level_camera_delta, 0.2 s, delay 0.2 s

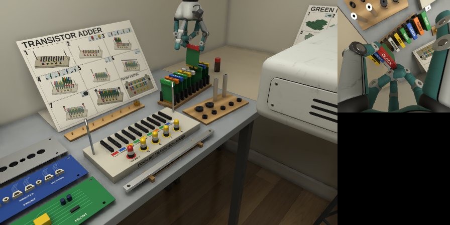R 62 253 936, -6 100 -6, -77 -1 64, 37, tips 0 -60 148, 111 -36 130, 6 8 142, -6 8 142, 16 5 117. Base. Camera 441, -2 50 86, 100 4 0

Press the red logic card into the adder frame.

R456462439499502499485t500526496i501500499m488486486r511486486l500500499 B500500500
